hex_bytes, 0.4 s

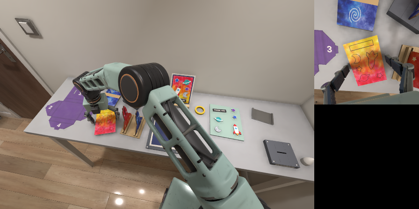R -285 674 419, 0 100 0, 99 0 16, 124. Base. Camera 694, 0 79 61, 100 0 0

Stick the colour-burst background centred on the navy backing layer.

800800800800800800455800800800
